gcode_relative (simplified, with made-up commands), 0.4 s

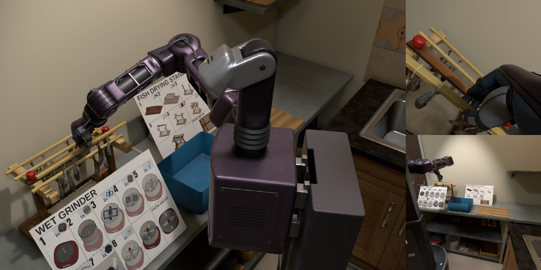R 519 -269 329, 0 0 -100, 88 -48 0, 5, tips 12 30 105, 21 47 105, 5 48 106, -8 36 47, -18 35 42. Base. Camera 58 624 1079, 11 -79 -60, -99 -14 1

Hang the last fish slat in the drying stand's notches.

G91 G1 X-0.2 Y1.3 Z-35.4 A0.0 B0.0 C0.0 S0.0
